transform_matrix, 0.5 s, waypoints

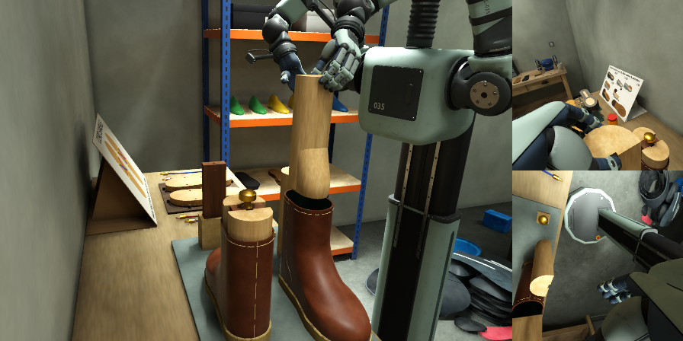R 340 -136 1199, 52 75 -41, -69 8 -72, 81, tips 13 -10 103, 18 89 104, 3 90 105, -11 90 102. L 467 73 1261, 60 -17 -78, -29 -96 -2, 34, tips 13 -18 104, 17 -64 105, 3 -65 105, -10 -61 102. Base. Camera 987 601 1325, -56 -77 -32, -82 58 3
right matrix: 0.510 -0.688 0.517 0.340 -0.658 0.076 0.749 -0.136 -0.555 -0.722 -0.414 1.199; gripper: 0.081; thumb: 0.013 -0.010 0.103; index: 0.018 0.089 0.104; middle: 0.003 0.090 0.105; ring: -0.011 0.090 0.102
left matrix: 0.746 -0.295 0.597 0.467 -0.242 -0.955 -0.169 0.073 0.620 -0.019 -0.784 1.261; gripper: 0.034; thumb: 0.013 -0.018 0.104; index: 0.017 -0.064 0.105; middle: 0.003 -0.065 0.105; ring: -0.010 -0.061 0.102
base: 0.000 0.000 0.000

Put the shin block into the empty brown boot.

right matrix: 0.510 -0.688 0.517 0.339 -0.658 0.075 0.749 -0.137 -0.554 -0.722 -0.415 1.199
left matrix: 0.747 -0.317 0.584 0.469 -0.264 -0.948 -0.177 0.076 0.610 -0.022 -0.792 1.230; gripper: 0.019; thumb: 0.016 -0.047 0.094; index: 0.017 -0.046 0.100; middle: 0.004 -0.054 0.102; ring: -0.010 -0.057 0.101
